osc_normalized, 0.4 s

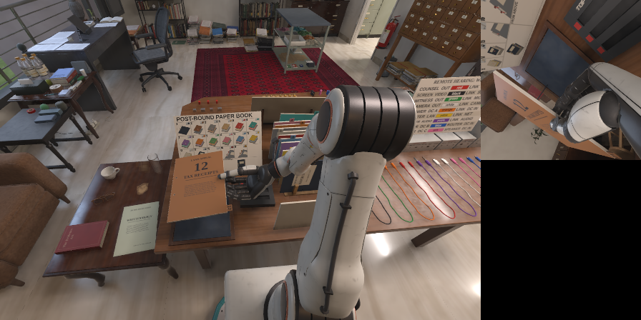R 498 182 184, -2 100 8, 9 8 -99, 0, tips 21 54 177, 29 76 178, 6 76 178, -18 74 173, -39 74 155. Base. Camera 21 150 802, 68 -5 -73, -8 -100 0

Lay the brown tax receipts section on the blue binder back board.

[-0.012, 0.109, -0.206, 0.032, 0.009, -0.036, 1.00, 0.001, 0.006, -0.006, 0.000, 0.000, 0.000, 0.000, 0.000, 0.000, 0.000, 0.000, 0.000, 0.000, 0.000, 0.000, 0.000, 0.000, 0.000]
